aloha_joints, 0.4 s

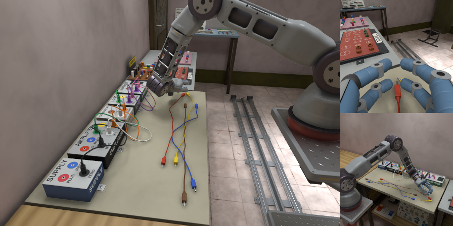R joints 21 64 92 -80 74 -115, 708 -433 71, -38 -87 -32, -92 40 -1, 12, tips 18 -14 147, 18 14 146, -18 14 147, -18 -14 147. Torso joints 467. Base. Camera 659 655 514, 9 -86 -49, -99 -11 2
[0.372, 1.115, 1.606, -1.405, 1.291, -2.003, 0.09, 0.018, -0.014, 0.147, 0.018, 0.014, 0.146, -0.018, 0.014, 0.147, -0.018, -0.014, 0.147, 0.467, 0.000, 0.000, 0.000]

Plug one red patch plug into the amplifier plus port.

[0.372, 1.126, 1.605, -1.418, 1.291, -2.000, 0.09, 0.018, -0.014, 0.147, 0.018, 0.014, 0.146, -0.018, 0.014, 0.147, -0.018, -0.014, 0.147, 0.467, 0.000, 0.000, 0.000]
